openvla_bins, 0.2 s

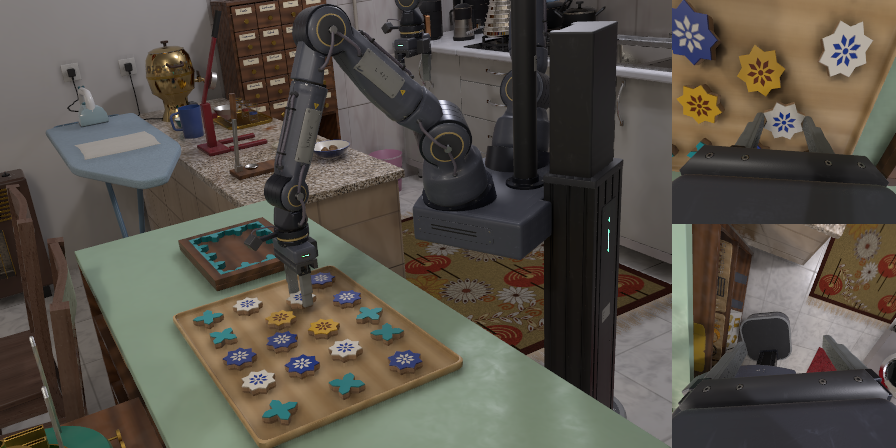R 220 -398 1978, 11 92 36, 63 -35 69, 110. L -73 145 1460, 11 93 36, -47 -27 84, 56. Base. Camera 694, -11 -92 -36

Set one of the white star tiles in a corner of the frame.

128 128 128 128 128 128 255 124 110 128 128 125 127 121 128 128 128
